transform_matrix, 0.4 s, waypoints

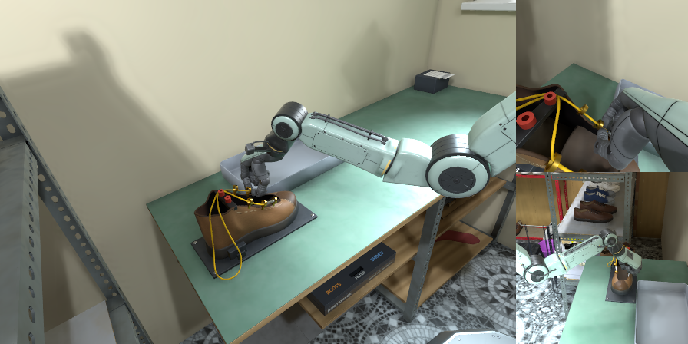R 772 72 95, 2 27 -96, 87 -48 -12, 0, tips 22 47 129, 25 65 131, 8 52 89, -14 49 79. Base. Camera 352 628 622, 48 -68 -55, -85 -50 -13
matrix: 0.489 0.872 0.022 0.772 0.836 -0.476 0.274 0.072 0.249 -0.116 -0.962 0.095; gripper: 0.000; thumb: 0.022 0.047 0.129; index: 0.025 0.065 0.131; middle: 0.008 0.052 0.089; ring: -0.014 0.049 0.079
base: 0.000 0.000 0.000

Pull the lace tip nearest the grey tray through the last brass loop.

matrix: 0.489 0.872 0.022 0.767 0.836 -0.476 0.273 0.062 0.249 -0.115 -0.962 0.092; thumb: 0.023 0.054 0.126; index: 0.026 0.058 0.128; middle: 0.008 0.051 0.085; ring: -0.014 0.049 0.075
